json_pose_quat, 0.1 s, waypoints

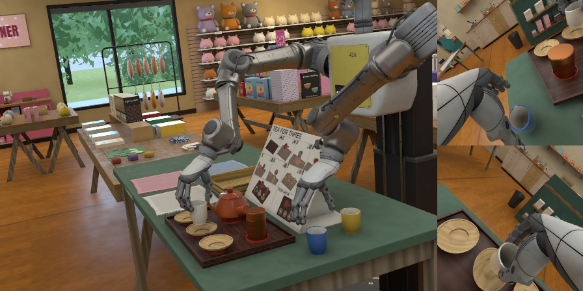R 761 73 116, 1 0 -100, 98 21 1, 49, tips 13 16 134, 25 80 136, 7 83 135, -11 76 131. L 518 342 114, 1 0 -100, -98 -22 -1, 104, tips 8 13 132, 25 -115 133, 6 -116 134, -11 -116 130. Base. Camera 1152 1383 593, -34 -92 -21, -92 37 -11
{"right": {"position": [0.761, 0.073, 0.116], "rotation": [0.005, 0.627, 0.779, 0.004], "gripper": 0.049, "thumb": [0.013, 0.016, 0.134], "index": [0.025, 0.080, 0.136], "middle": [0.007, 0.083, 0.135], "ring": [-0.011, 0.076, 0.131]}, "left": {"position": [0.518, 0.342, 0.114], "rotation": [0.000, -0.780, 0.626, -0.004], "gripper": 0.104, "thumb": [0.008, 0.013, 0.132], "index": [0.025, -0.115, 0.133], "middle": [0.006, -0.116, 0.134], "ring": [-0.011, -0.116, 0.130]}, "base": [0.000, 0.000, 0.000]}

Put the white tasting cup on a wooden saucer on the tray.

{"right": {"position": [0.761, 0.073, 0.110], "gripper": 0.035, "thumb": [0.010, 0.034, 0.131], "index": [0.024, 0.072, 0.134], "middle": [0.006, 0.076, 0.133], "ring": [-0.011, 0.075, 0.131]}, "left": {"position": [0.518, 0.342, 0.099], "rotation": [0.001, -0.780, 0.626, -0.004], "gripper": 0.090, "thumb": [0.011, 0.001, 0.134], "index": [0.025, -0.105, 0.136], "middle": [0.006, -0.103, 0.136], "ring": [-0.011, -0.105, 0.131]}, "base": [0.001, 0.000, 0.000]}
